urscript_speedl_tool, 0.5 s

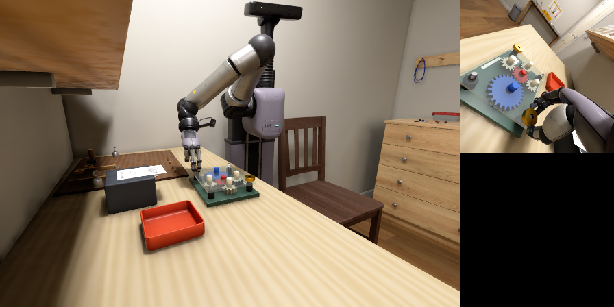R -109 205 633, 0 100 0, 21 0 -98, 22, tips 4 22 103, 21 58 105, 6 56 105, -8 36 47. Base. Camera 1043, 0 25 97, 100 0 0

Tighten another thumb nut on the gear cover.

speedl(in_tool([-0.040, -0.023, -0.083, 0.00, 0.00, 0.11]), a=5)
rq_move(122)
set_thumb([0.011, -0.020, 0.002])
set_index([-0.002, 0.014, 0.000])
set_middle([-0.001, 0.020, 0.000])
set_ring([0.000, -0.004, 0.013])
set_base([0.000, 0.000, 0.000])
